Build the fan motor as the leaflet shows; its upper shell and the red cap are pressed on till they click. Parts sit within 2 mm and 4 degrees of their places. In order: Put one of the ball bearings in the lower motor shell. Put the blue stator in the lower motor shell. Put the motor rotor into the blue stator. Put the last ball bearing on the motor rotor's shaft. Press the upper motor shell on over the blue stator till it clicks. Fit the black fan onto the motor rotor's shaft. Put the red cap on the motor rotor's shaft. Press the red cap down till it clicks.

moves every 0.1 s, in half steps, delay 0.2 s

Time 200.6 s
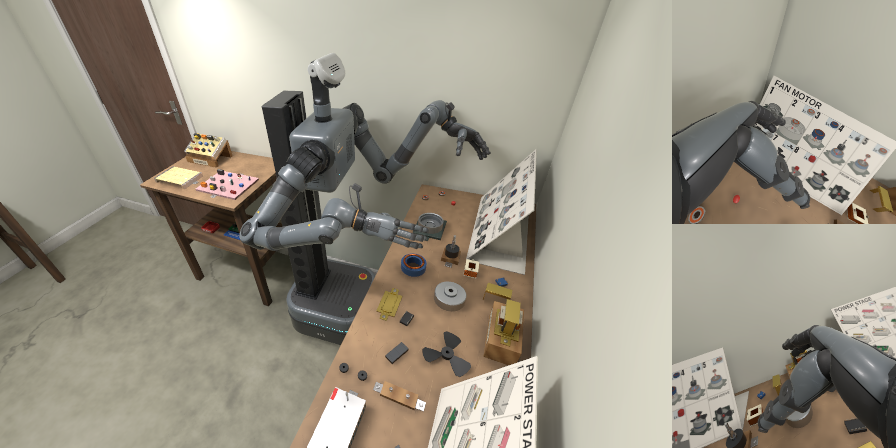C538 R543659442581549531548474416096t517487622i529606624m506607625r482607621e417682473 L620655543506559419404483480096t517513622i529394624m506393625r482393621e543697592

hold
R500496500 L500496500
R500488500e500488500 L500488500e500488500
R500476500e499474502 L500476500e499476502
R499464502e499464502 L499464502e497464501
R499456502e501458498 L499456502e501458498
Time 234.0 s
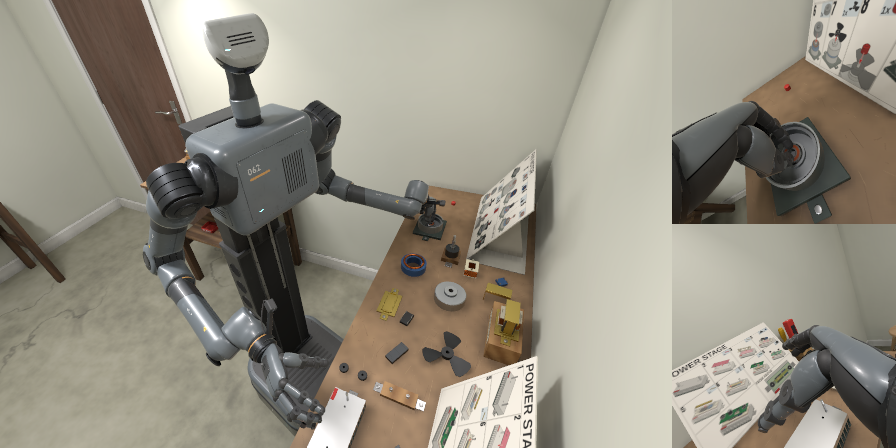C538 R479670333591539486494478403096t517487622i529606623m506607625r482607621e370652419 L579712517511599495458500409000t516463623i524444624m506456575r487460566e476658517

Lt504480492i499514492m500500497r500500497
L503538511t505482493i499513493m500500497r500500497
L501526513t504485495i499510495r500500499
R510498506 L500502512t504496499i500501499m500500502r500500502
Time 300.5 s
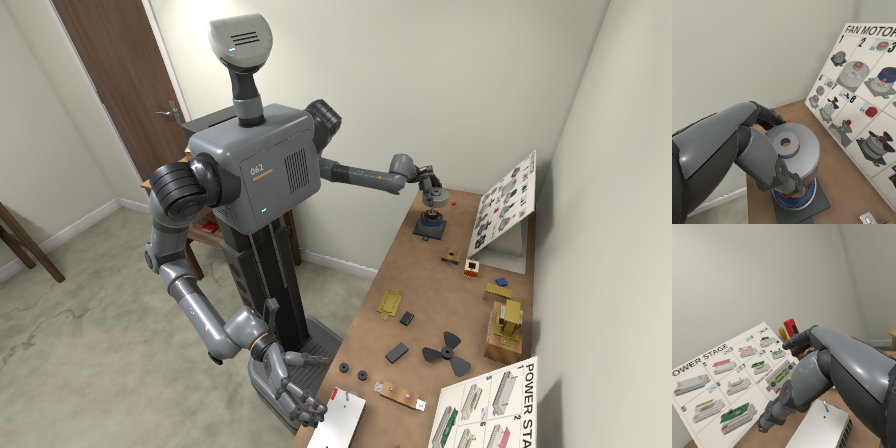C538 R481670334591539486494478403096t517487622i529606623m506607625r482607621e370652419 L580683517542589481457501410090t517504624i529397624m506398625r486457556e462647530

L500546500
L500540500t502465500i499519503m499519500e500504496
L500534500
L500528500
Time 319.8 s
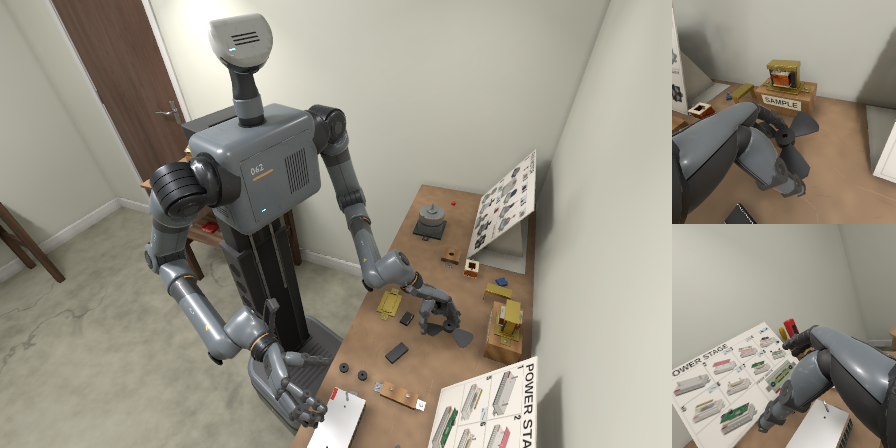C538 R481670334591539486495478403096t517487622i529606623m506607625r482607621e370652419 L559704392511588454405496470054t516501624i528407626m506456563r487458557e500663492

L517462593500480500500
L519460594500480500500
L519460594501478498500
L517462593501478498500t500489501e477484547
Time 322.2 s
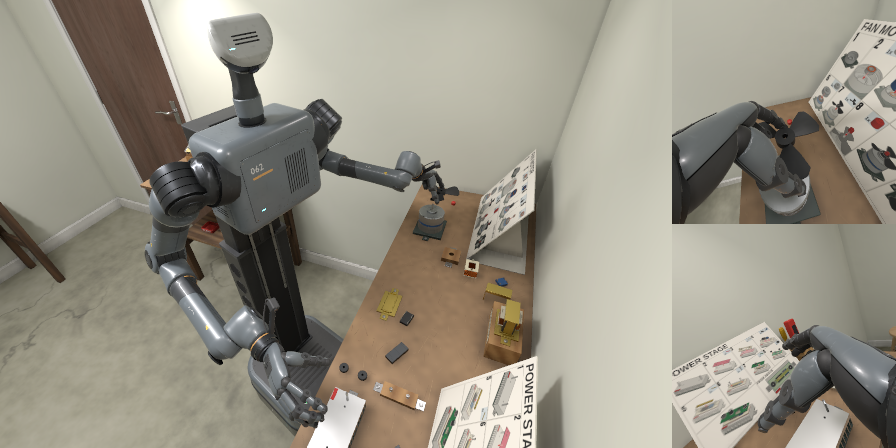C538 R481670334591539486494478403096t517487622i529606623m506607625r482607621e370652419 L585682521543588480468495406054t517502624i528407626m506455563r486457556e470643536

L501500506501498498500
hold
hold
L500500500t503489501
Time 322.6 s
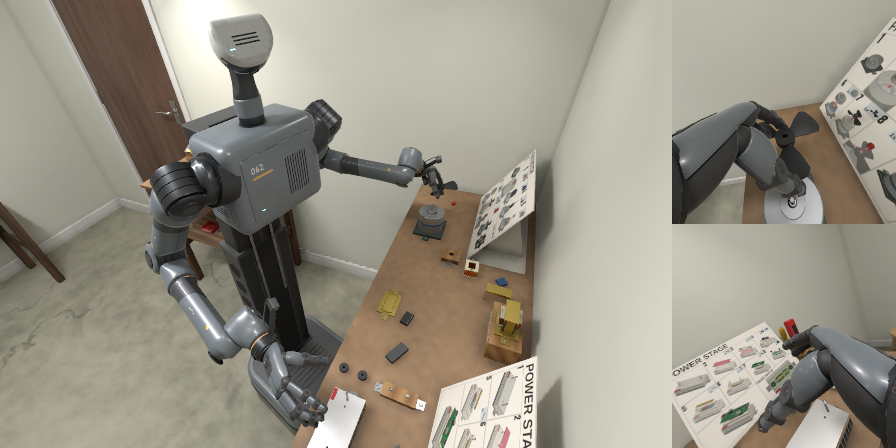C538 R481670334591539486495478403096t517487622i529606623m506607625r482607621e370652419 L587683529545588482473494404054t517502624i528407626m506455563r486457556e471643537

hold
hold
hold
L490502482
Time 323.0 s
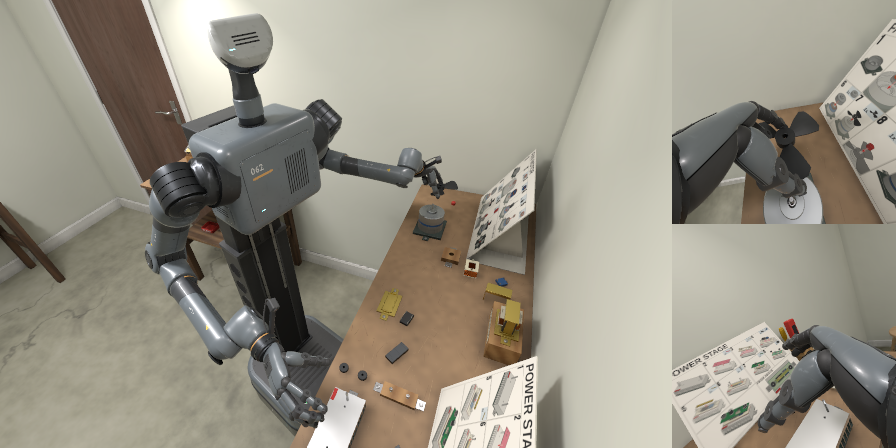C538 R481670334591539486494478403096t517487622i529606623m506607625r482607621e370652419 L587683528545587482473495404054t518502624i528407626m506455563r486457556e470643537

L478506460t500489501i499511501
L468510442502500501500e486510484
L461514433e485510483
L467512439e486510484
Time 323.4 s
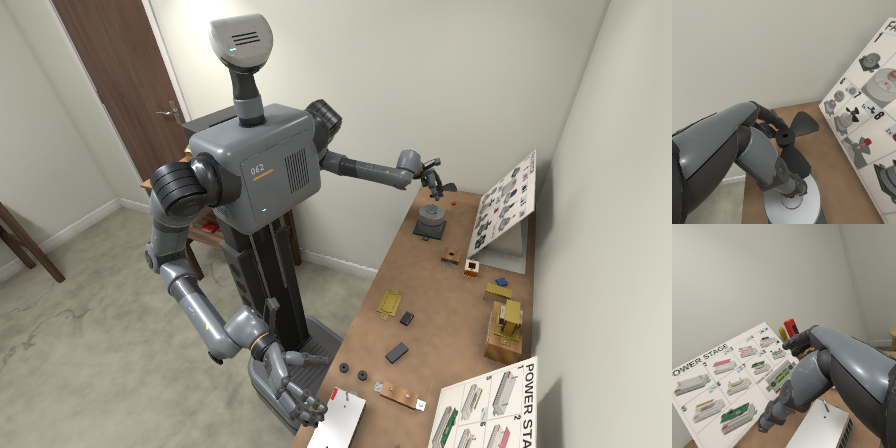C538 R481670334591539486494478403096t517487622i529606623m506607625r482607621e370652419 L585683524545587482473495404054t518502624i528407626m506455563r486457556e469644535

L475510456e490508486
L486514477e494504491
L497520493e498502496
L500520500
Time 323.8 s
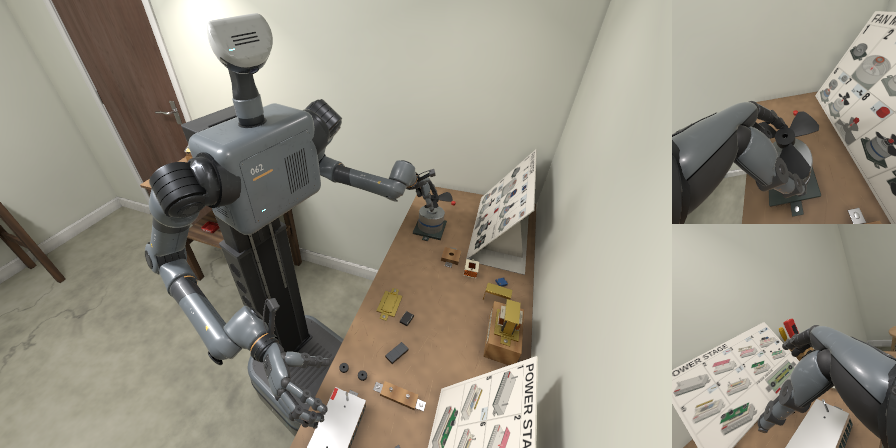C538 R481670334591539486494478403096t517487622i529606623m506607625r482607621e370652419 L578686512545588483473496404054t517502624i528407626m506455563r486457556e466646532

L500514500
hold
hold
hold
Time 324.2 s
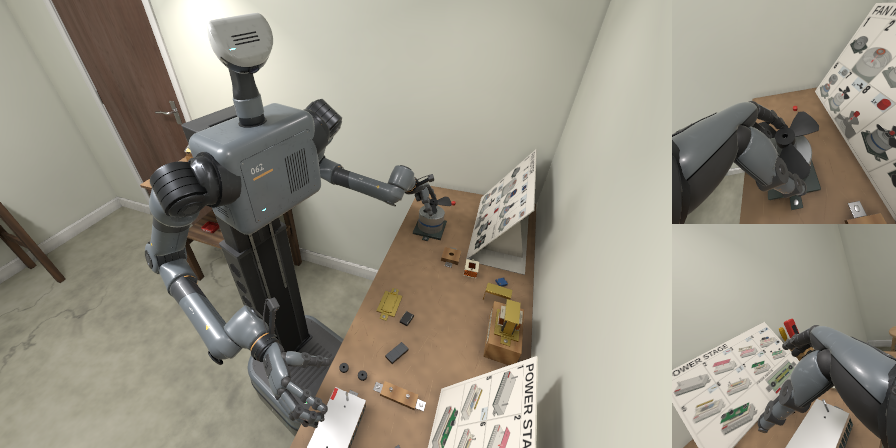C538 R481670334591539486494478403096t517487622i529606623m506607625r482607621e370652419 L577690511545588483473495404054t517502624i528407626m506455563r486457556e466646531

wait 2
Lt500495501i499506501
Lt500499500i500501500
Lt500501500i500499500
Lt500501500i500498500
Lt500502500i500498500
Lt500503500i500498500
Lt500507499i500493499m500501504r500502504
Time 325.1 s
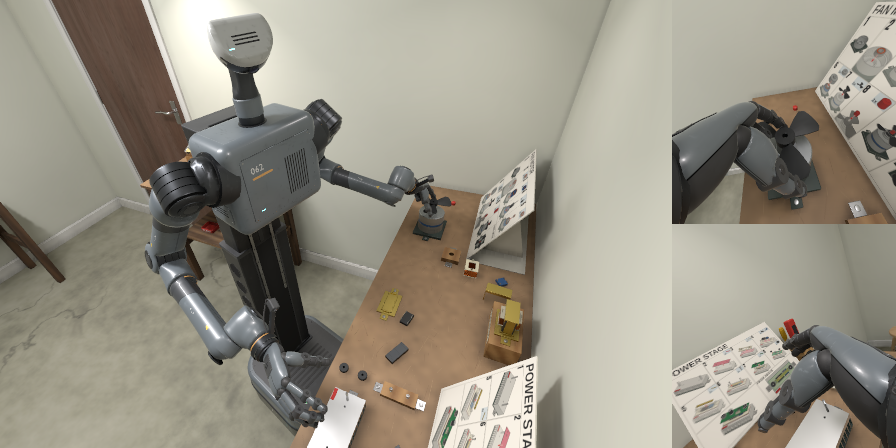C538 R481670334591539486494478403096t517487622i529606623m506607625r482607621e370652419 L577690511545588483473495404058t517504624i528405626m506455563r486457556e466646531

Lm500500506r500503506
Lm500500506r500503507
Li500499500m500500506r500501506
Li500499500m500501505r500500504
Lm500501504
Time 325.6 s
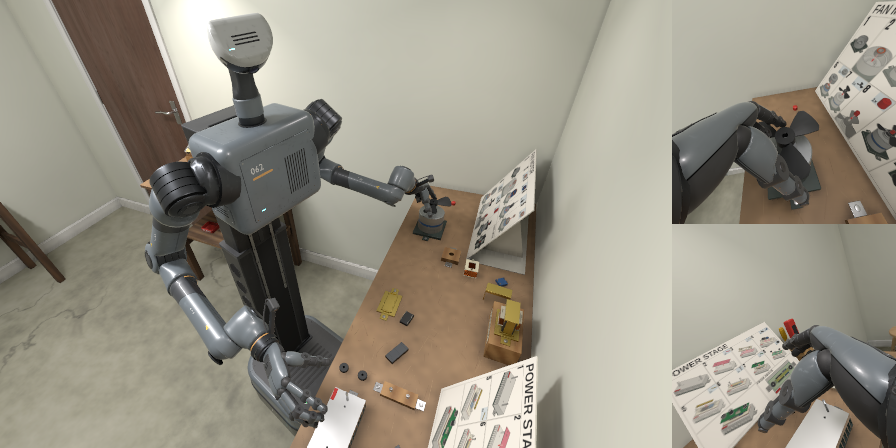C538 R481670334591539486494478403096t517487622i529606623m506607625r482607621e370652419 L577690511545588483473495404068t517511623i529397625m506455569r487460562e466646531

L500490500502500501500r500500501
L500472500502502504500r500500501
L502462501506504509500t500502499i500498499
L504466500512508519500
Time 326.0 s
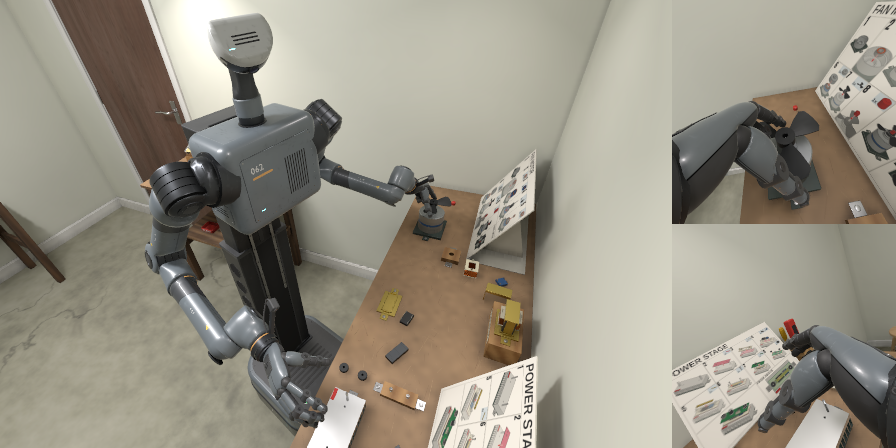C538 R481670334591539486494478403096t517487622i529606623m506607625r482607621e370652419 L577689511544588484473496404068t517511622i529397624m506457574r487460566e466646531

L507476497516510527500e555498518
L509482496518510528500i500499500e560498517
L508484498518510528500e559498511
L506484499517512529500
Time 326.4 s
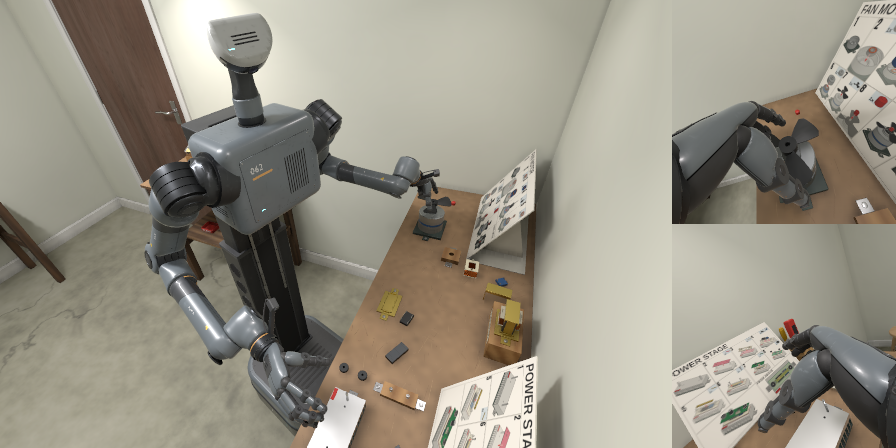C538 R480670334591539486494478403096t517487622i529606623m506607625r482607621e370652419 L577682511532594489468500405070t517513622i529395624m506457574r487460567e473646534

L504484498516512527500
L505486496516510524500
L504490498512506519500
hold
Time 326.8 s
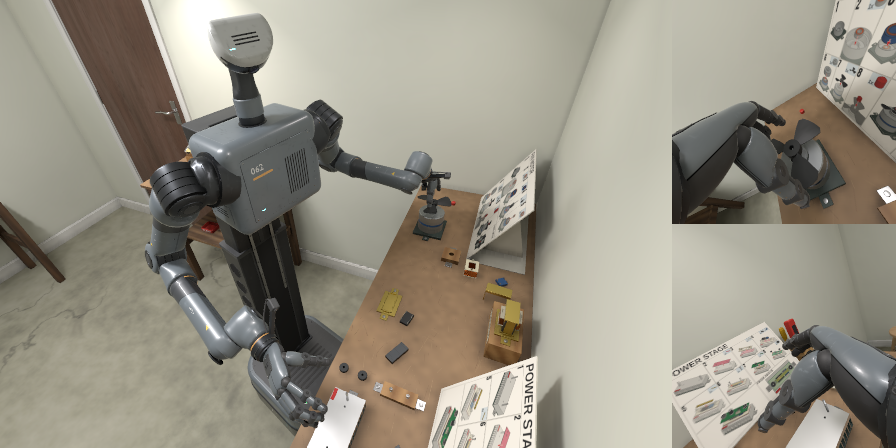C538 R481670334591539486494478403096t517487622i529606623m506607625r482607621e370652419 L578679511512599500460505408071t517513621i529394624m506457574r487460567e485645536

hold
hold
hold
hold
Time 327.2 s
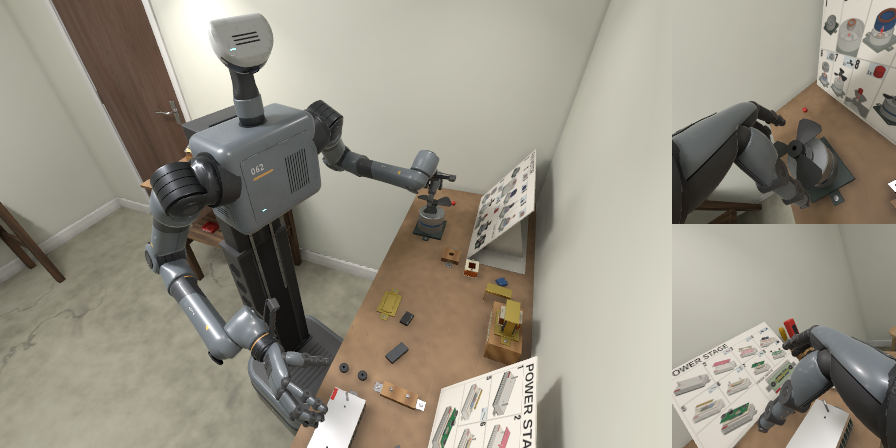C538 R481670334591539486494478403096t517487622i529606623m506607625r482607621e370652419 L578678511503600505457506410071t517513621i529395624m506457574r487460567e490645535

hold
hold
Lm500500502
Lm500497516
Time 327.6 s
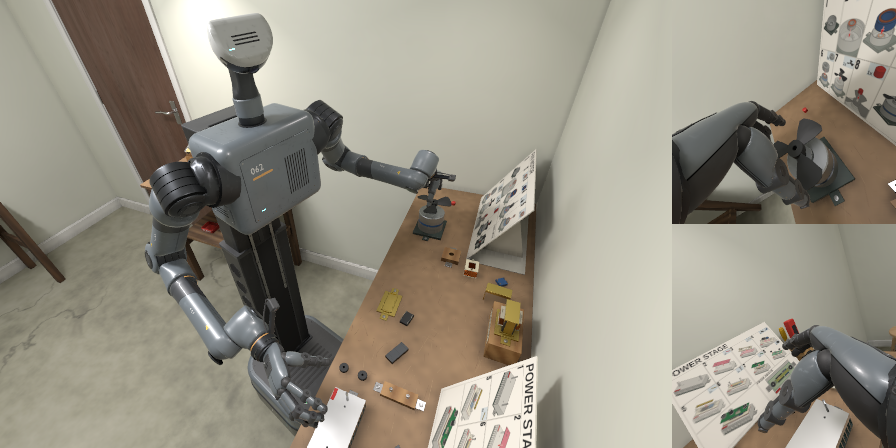C538 R481670334591539486494478403096t517487622i529606623m506607625r482607621e370652419 L578678511504600505458506410071t517513621i529395624m506457574r487460567e490645535

Lm500485536
Li500499499m500454545
Lm500442532
Lm500454513
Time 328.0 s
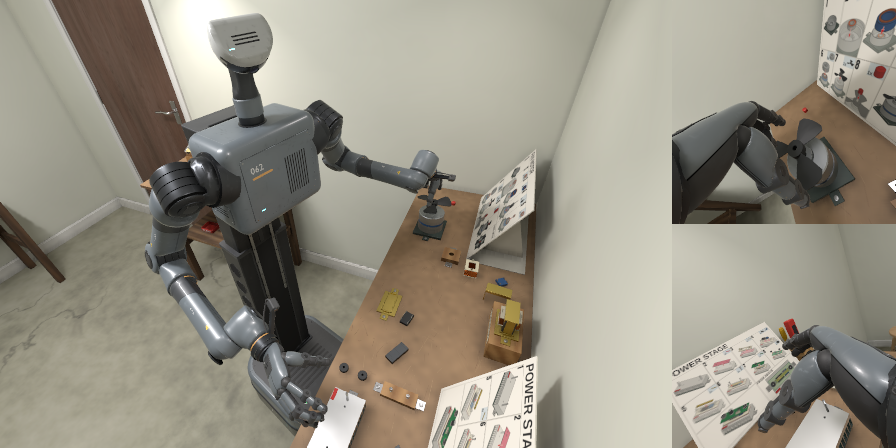C538 R481670334591539486494478403096t517487622i529606623m506607625r482607621e370652419 L578678511504600505458506410075t517513621i529395624m506450602r487460567e490645535

Lm500476501
hold
hold
hold
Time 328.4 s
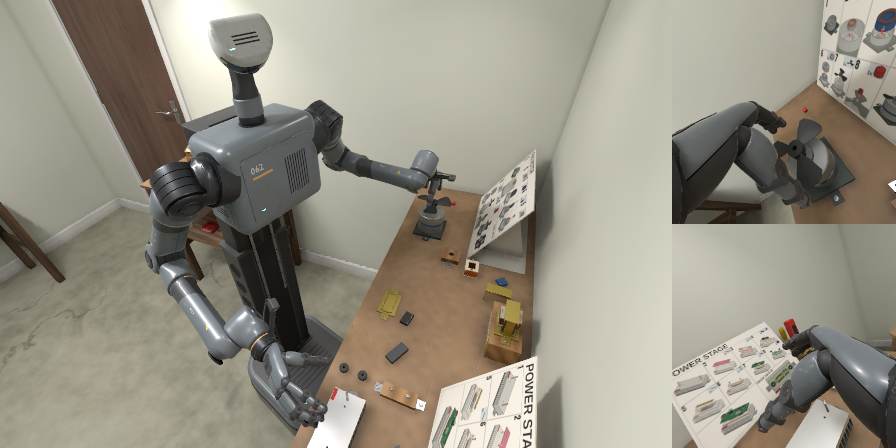C538 R481670334591539486494478403096t517487622i529606623m506607625r482607621e370652419 L578678511504600505458506410096t517513621i529398625m506395625r487460567e490645535

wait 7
L503504499t500489502i500502500m500504500
L503510499t500483502i499507500m500509500
L502512501t500483502i499510500m500512500
L500512500t500486500m500512500
L500512500t500487500i499508499m500512500
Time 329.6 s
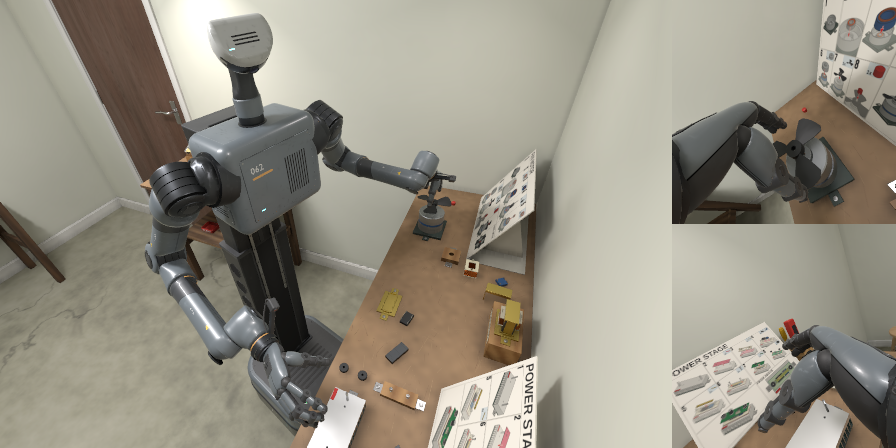C538 R481670334591539486494478403096t517487622i529606623m506607625r482607621e370652419 L579679511504600505458506410088t517504623i528402626m506397625r487460567e490645535

L501512498t500493500i499510500m500512500
L501512498500498500500t500495500i499510500m500512500
L500510500t500491500i500501500m500501500
L502506501t502473495i500507499m500508498r500500498
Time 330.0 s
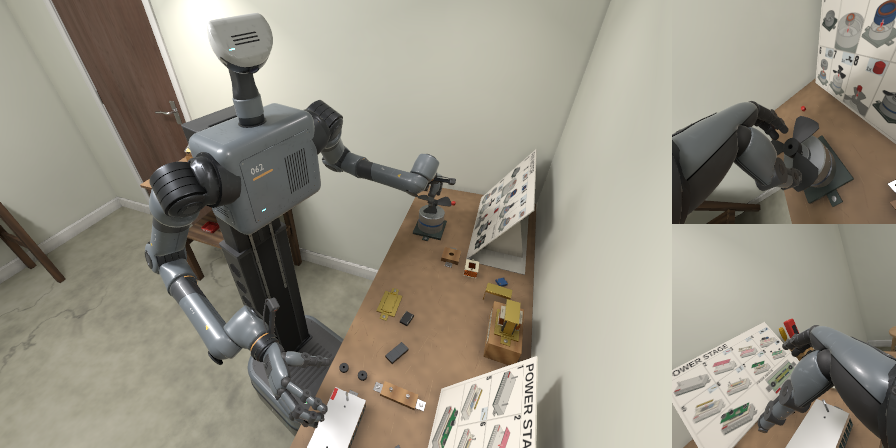C538 R481670334591539486494478403096t517487622i529606623m506607625r482607621e370652419 L579681511504600505457506410058t517488624i527414625m506413625r487460567e490646535

Lt500501500i500501500m500501500r500499500
Lt501488497i499513499m500513498r500500499
Lt499512502i500502500m500502501r500500501
hold
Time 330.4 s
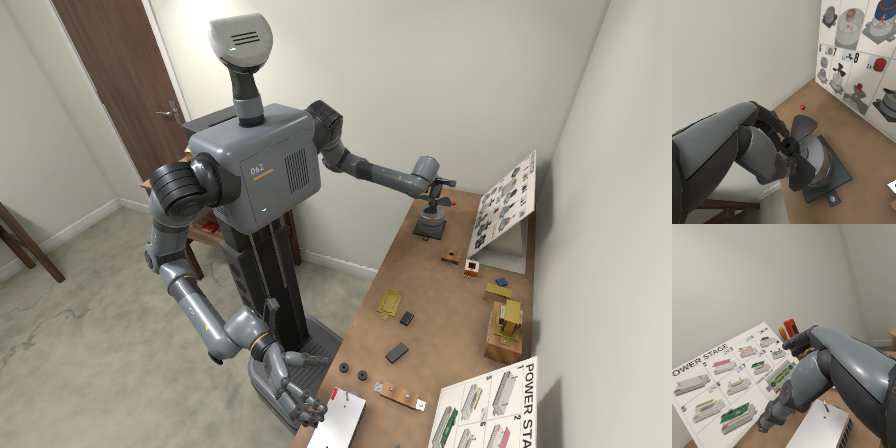C538 R481670334591539486494478403096t517487622i529606623m506607625r482607621e370652419 L579683511503600505458506409034t518471622i526421625m506421624r487460566e490646534

hold
hold
L500502500
L498510499
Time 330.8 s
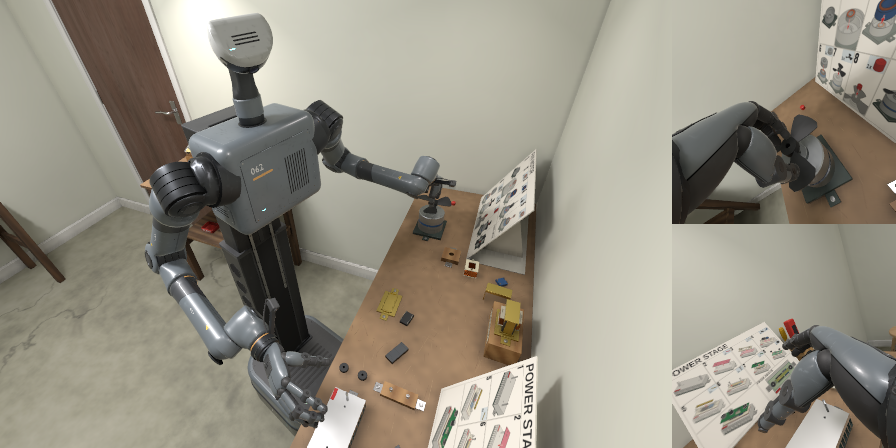C538 R481670334591539486494478403096t517487622i529606623m506607625r482607621e370652419 L579683511504600505458506409042t517482624i526423625m506424625r487460566e490646534

L498520499e498498503
L500526500
L500526500
L498532499
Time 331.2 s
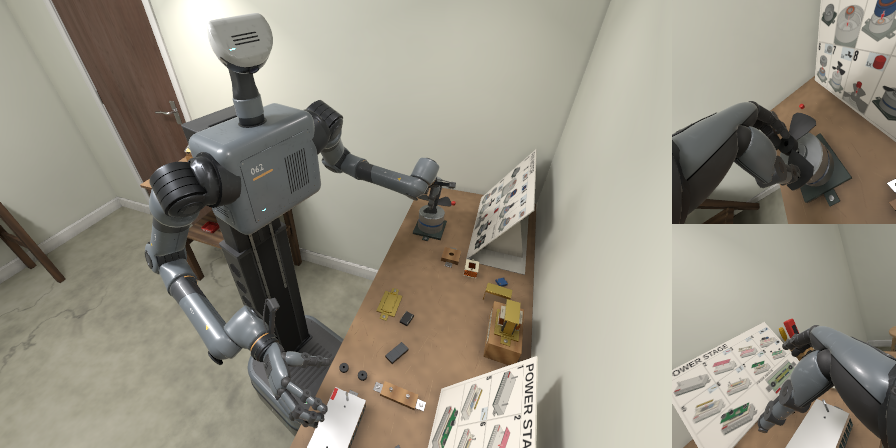C538 R481670334591539486494478403096t517487622i529606623m506607625r482607621e370652419 L579685511503600505458506409043t516483624i526423625m506423625r487460566e490646535

L500538500m500499501
L502544501m500498501
L502546501
L500538500m500498502
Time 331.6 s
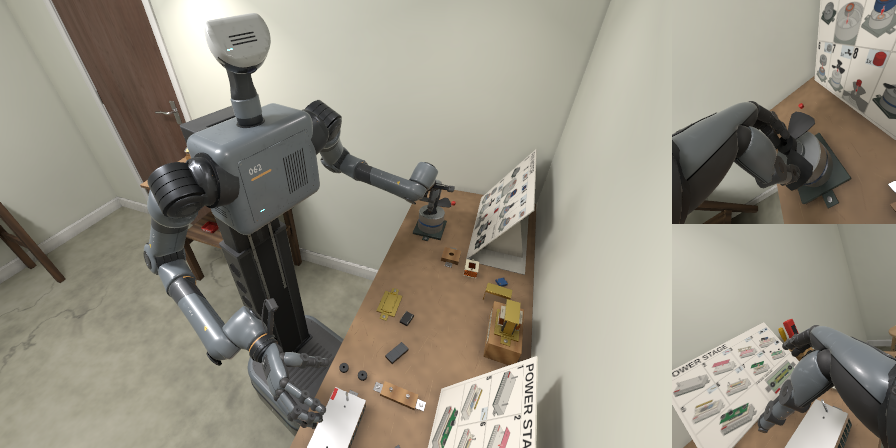C538 R480670333591539486494478403096t517487622i529606623m506607625r482607621e370652419 L579688511505600506458508409043t517483624i526423624m506424624r487460566e490646534

Lt501500499i500499501
hold
Lm500497502
Lt500501500
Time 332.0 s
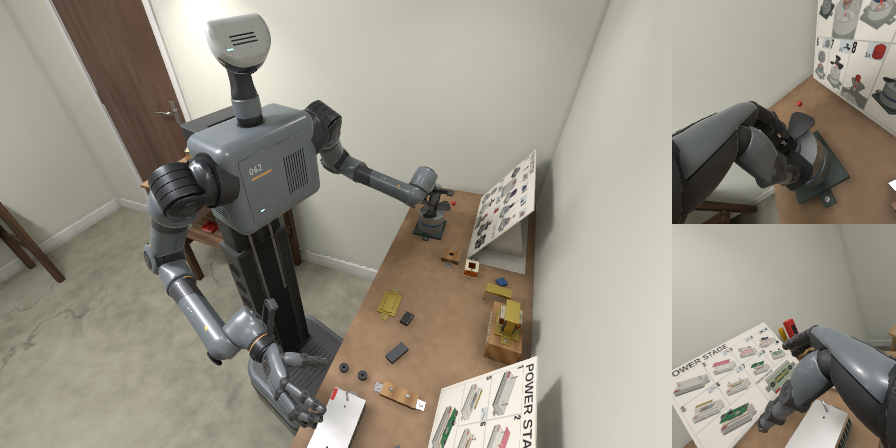C538 R480670334591539486494478403096t517487622i529606623m506607625r482607621e370652419 L579691511505600507458508409043t517483624i526423624m506424624r487460566e489647534

Lm500497502
hold
Li500499500
L502520501t500501501m500497503
L502506501
L502486501
L501462503m500497502e501490510
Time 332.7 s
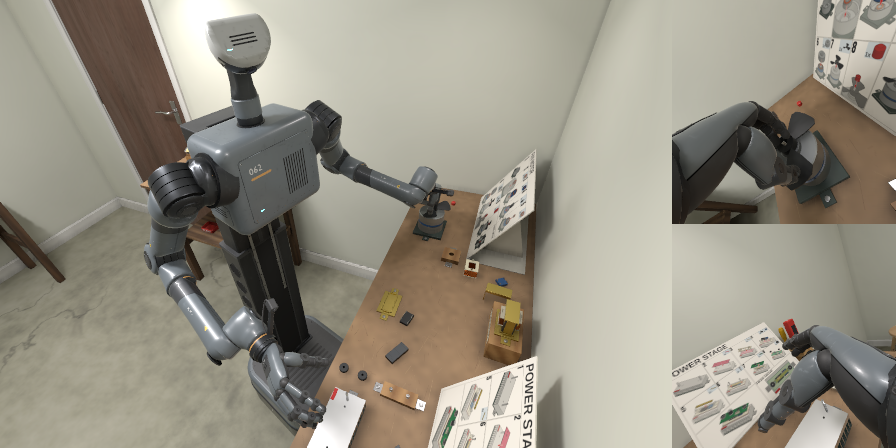C538 R480670334591539486494478403096t517487622i529606623m506607625r482607621e370652419 L579691511505600507458508409044t517483623i526423625m506424624r487460566e489647534

L497440501497502501500t500499500i500501500m500500499e506486513
L494442499m500502498
L496458500500502500500
L500478500
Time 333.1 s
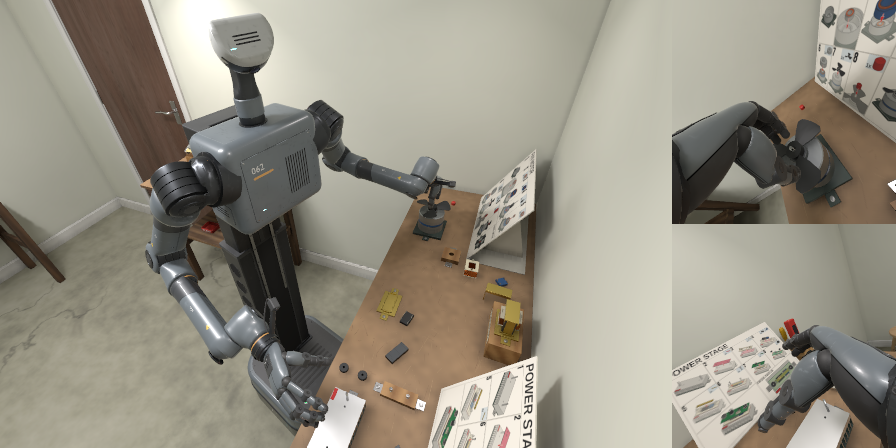C538 R481670334591539486494478403096t517487622i529606623m506607625r482607621e370652419 L579682511504600504458506410046t517484624i526423625m506421626r487460566e490645535

hold
hold
hold
hold
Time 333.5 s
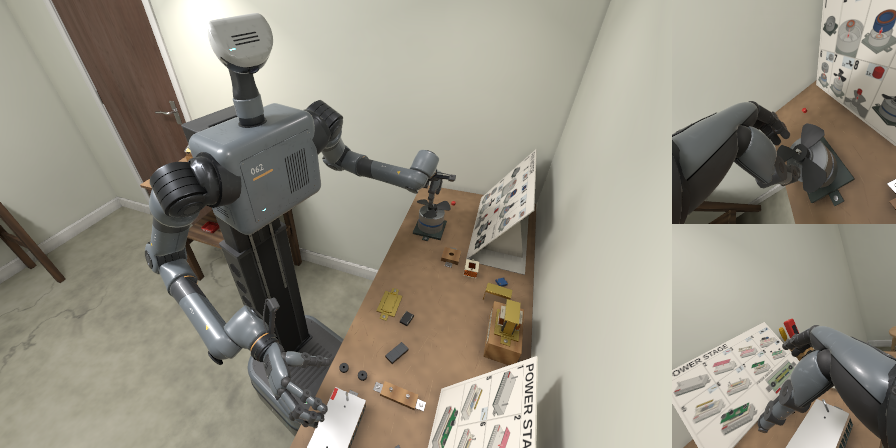C538 R481670334591539486494478403096t517487622i529606623m506607625r482607621e370652419 L578678511504600505457506410044t517484624i526423625m506423625r487460566e490645536

hold
hold
hold
hold
hold
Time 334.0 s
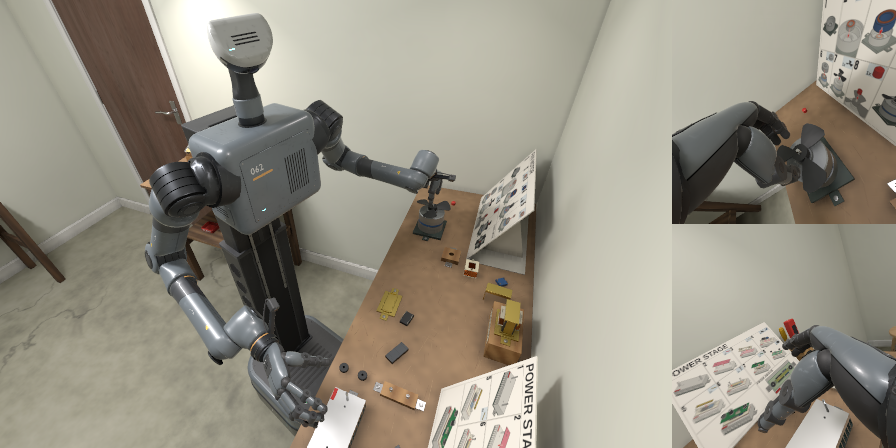C538 R481670334591539486494478403096t517487622i529606623m506607625r482607621e370652419 L578678511504600505457506410044t517484624i526423625m506423625r487460566e490645536

Lt500503500i500496501m500504498
Lt500512501i501486502m500520487
Lt500522500i502478500m500528472
Lt500525498i502477498m500527459
Lt500518497m500513466
Lm500505483
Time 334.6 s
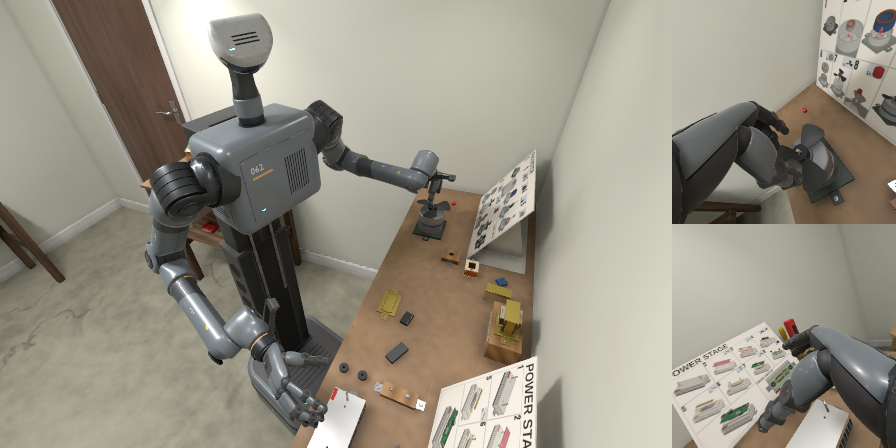C538 R481670334591539486494478403096t517487622i529606623m506607625r482607621e370652419 L578678511504600505457506410053t517495625i528409627m506443611r487460566e490645536

Lm500502494
Lm500500496
L502500504t500498501i499507502
L511496521496500495500t500492502i499513502
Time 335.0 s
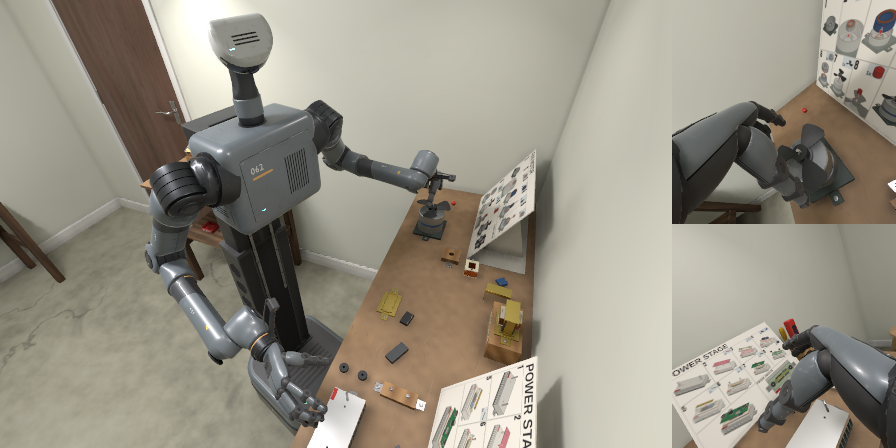C538 R481670334591539486494478403096t517487622i529606623m506607625r482607621e370652419 L578678511504600505457506410070t517513622i529395624m506457578r487460566e490645536

L522494544492500490500t500489502i498515501
L535496569485500486500t500489501i499510500
L544500584479500480500t500488500i499509499e463484517
L549510592477502476500t500490500i499510500e461486513
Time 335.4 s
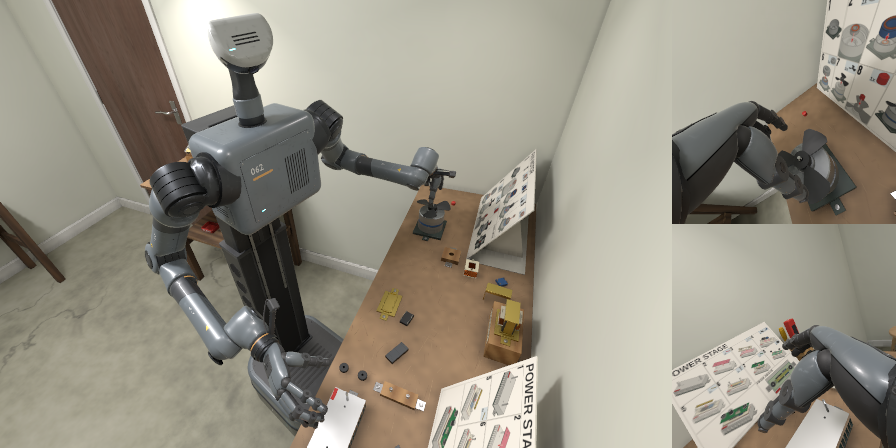C538 R481670334591539486494478403096t517487622i529606623m506607625r482607621e370652419 L581677516507600502457505410057t517506624i528408626m506456575r487460566e488644537

L549524592478502475500t500490500i499511500e466494505
L546542588476500473500t500490500i499512500e473504497
L544554584476500473500t500491500i500505500e482508491
L539568577478502475500t500492500i500505500e492512486
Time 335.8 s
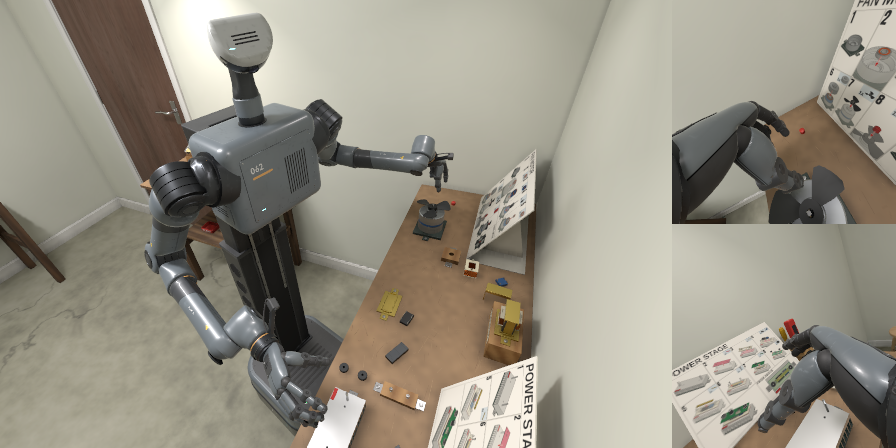C538 R481670334591539486495478403096t517487622i529606623m506607625r482607621e370651419 L592679534522596485456496410038t517493624i527420625m506456575r487460566e481642539

L536578570480502476500t500492500e503516483
L532582565480500476500t500498499i499509498e517518485
L531580560481500478500t501480495i498523493m500500497r500500498
L525566546485500483500t500499500i500501500m500501500r500500501
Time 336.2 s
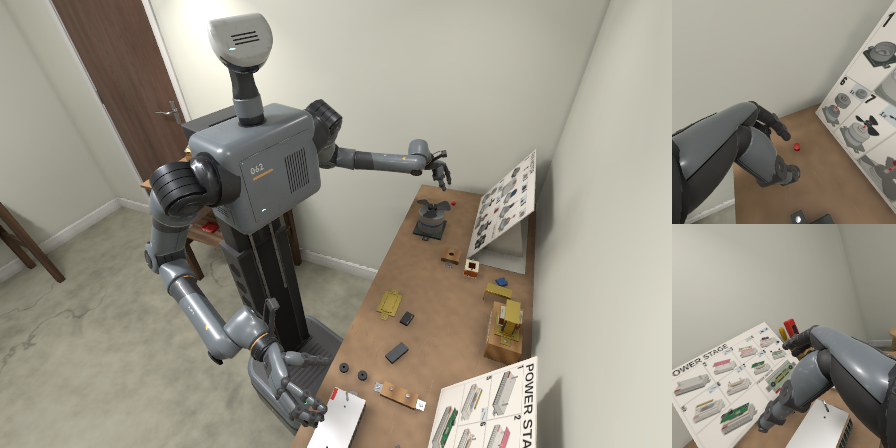C538 R481670334591539486495478403096t517487622i529606623m506607625r482607621e370652419 L601693550538587469454489412024t517482624i526428625m506456575r487460566e480644537

L519548533490500486500t500501501i501492502m500500501r500500501
L511526516r500500501
hold
L498500499500498500500i500498500
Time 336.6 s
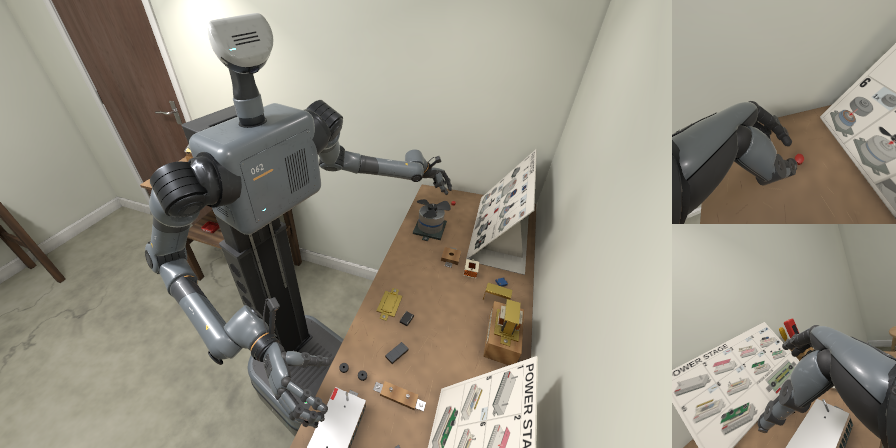C538 R481670334591539486495478403096t517487622i529606623m506607625r482607621e370652419 L607707561549577459452484414014t517476623i525435624m506456574r487460567e486646535

hold
hold
hold
hold
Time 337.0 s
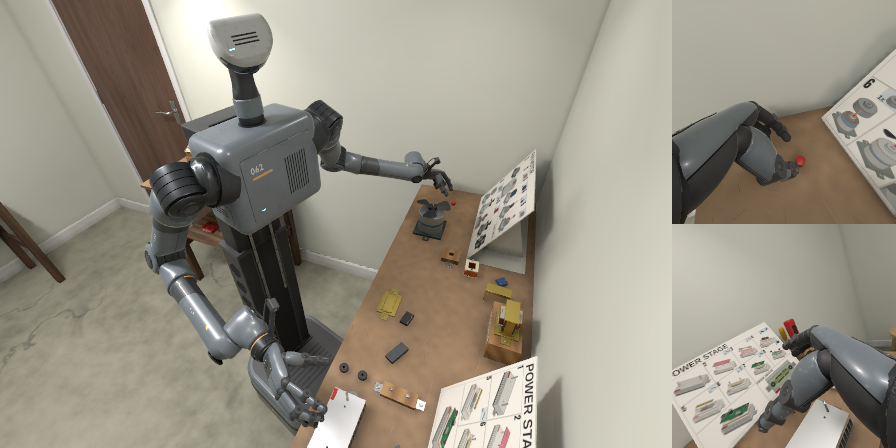C538 R481670334591539486494478403096t517487622i529606623m506607625r482607621e370652419 L607708561550577459452485414019t517478624i526429625m506456575r487460567e487646535

L510514492
L518528483
L522536481
L521536485
L514530490
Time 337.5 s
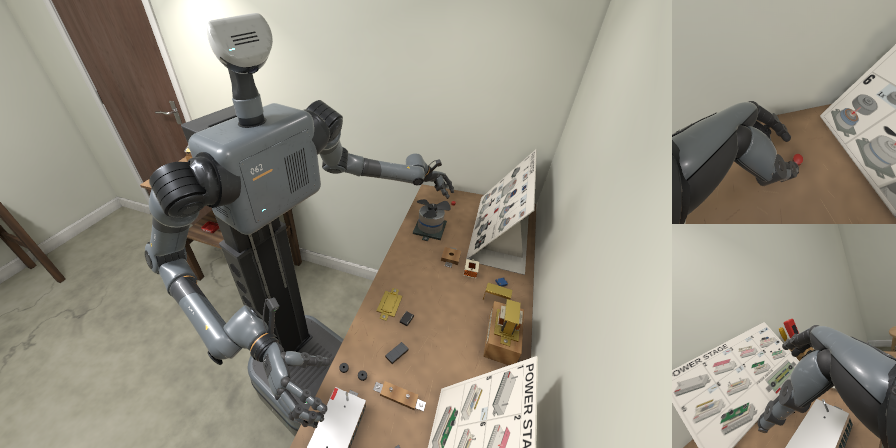C538 R480670334591539486494478403096t517487622i529606623m506607625r482607621e370652419 L609711559549577459452484414020t517478624i526429625m506456575r487460567e489648533

L507522493
L502520497
L503518499
L503510499
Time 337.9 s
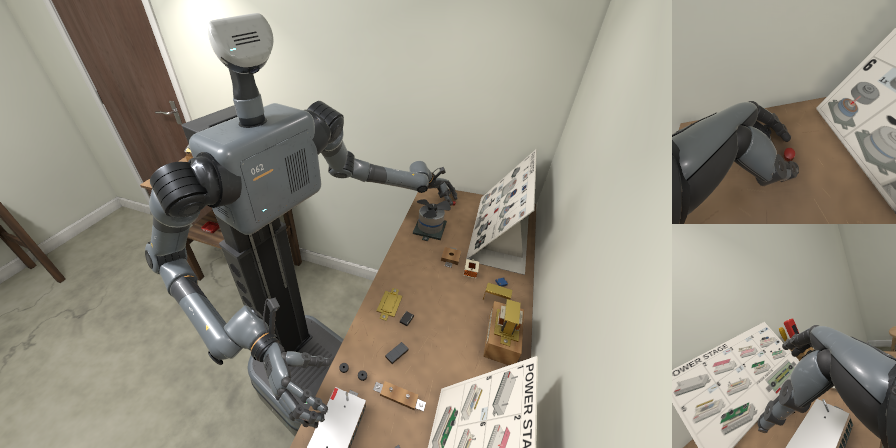C538 R481670334591539486494478403096t517487622i529606623m506607625r482607621e370652419 L613717557549577459452484414020t517478624i526429625m506456575r487460567e494650529

L500506500500500500500
hold
hold
hold
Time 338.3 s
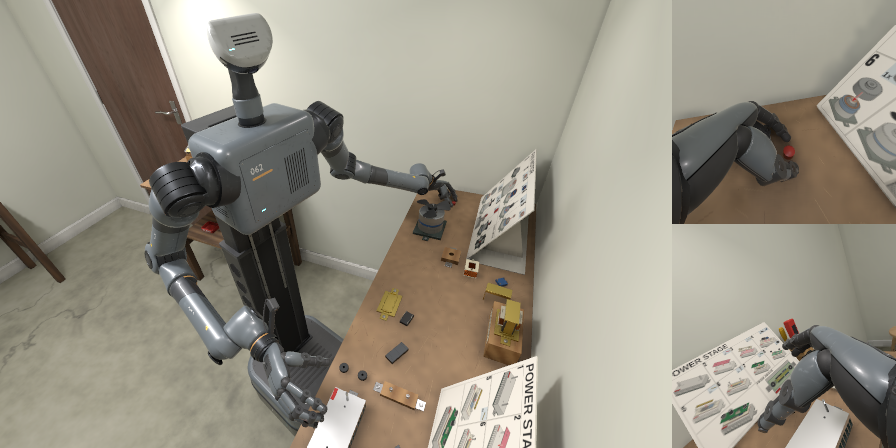C538 R480670334591539486494478403096t517487622i529606623m506607625r482607621e370652419 L613719557550576459452485414019t517478624i526430625m506456575r487460567e496650528

hold
Li500498501
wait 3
Lt500496500i500502500
Lt500491500i499508500
Lt500490500i499510500
Lt500496499i499506499m500500499r500500499
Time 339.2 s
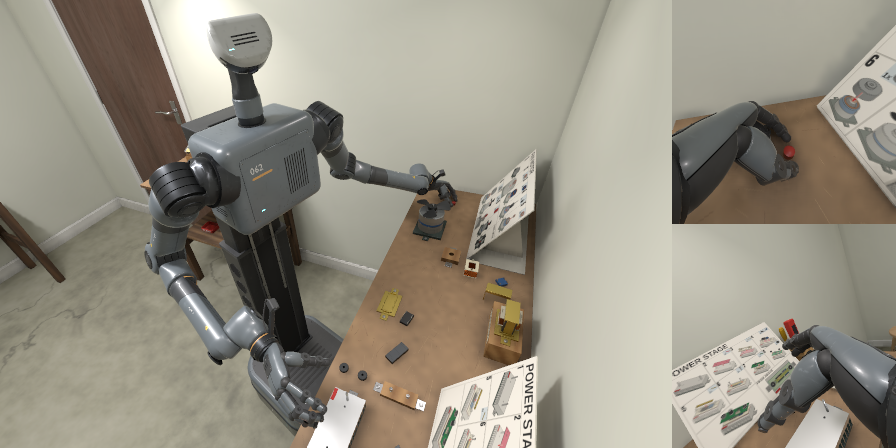C538 R480670334591539486494478403096t517487622i529606623m506607625r482607621e370652419 L613719557550576459452485414017t517476624i526430625m506456575r487460567e496651528

Lt500491498i499510497m500500497r500500497
Lt501486496i499514495
L498502499i499512496m500500497r500500497
L500492500m500500497r500500497
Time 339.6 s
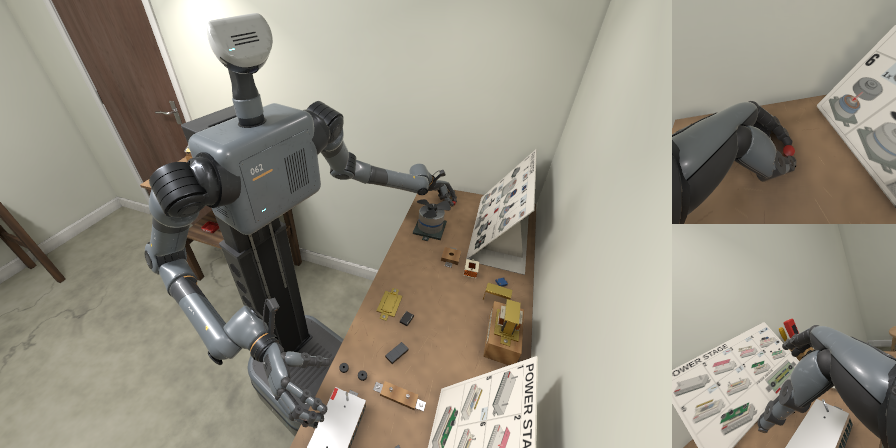C538 R480670334591539486494478403096t517487622i529606623m506607625r482607621e370652419 L613719557550576459452485414005t517469623i525439624m506456573r487460565e496651528

L499482502m500500497r500500497
L499468502t502490497i499509497m500500497r500500497
L500460500t503494499i500505499m500500497r500500497
L500462500t503496499i500504499m500500497
